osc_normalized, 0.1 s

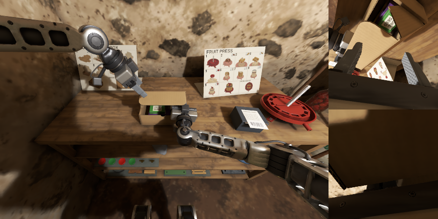R 553 -95 917, 100 -8 2, 8 99 7, 2. L 500 94 1026, 24 -43 -87, 93 36 8, 73. Base. Head 0 45. Camera 121 0 1280, 71 0 -71, 0 -100 0

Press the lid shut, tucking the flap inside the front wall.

[0.000, 0.000, 0.000, 0.000, 0.000, 0.000, 1.00, 0.010, -0.057, -0.008, 0.050, 0.063, -0.081, -0.33, 0.000, 0.000, 0.000, 0.000, 0.000]
